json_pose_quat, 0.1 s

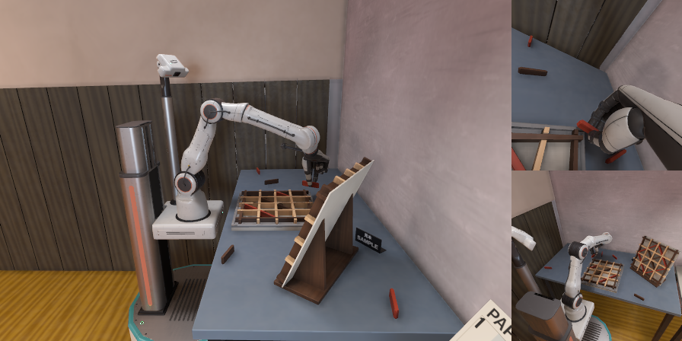R 639 50 87, 2 8 -100, 45 89 8, 5, tips 21 53 177, 34 79 178, 8 79 178, -14 60 80, -31 59 72. Base. Camera 428 -1278 554, -4 96 -29, 100 3 -3
{"arm": {"position": [0.639, 0.050, 0.087], "rotation": [0.001, -0.231, -0.972, -0.042], "gripper": 0.005, "thumb": [0.021, 0.053, 0.177], "index": [0.034, 0.079, 0.178], "middle": [0.008, 0.079, 0.178], "ring": [-0.014, 0.060, 0.080], "little": [-0.031, 0.059, 0.072]}, "base": [0.000, 0.000, 0.000]}

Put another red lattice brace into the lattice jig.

{"arm": {"position": [0.614, 0.007, 0.087], "rotation": [0.006, -0.290, -0.956, -0.038], "gripper": 0.000, "thumb": [0.023, 0.074, 0.170], "index": [0.032, 0.069, 0.175], "middle": [0.008, 0.069, 0.174], "ring": [-0.014, 0.061, 0.079]}}
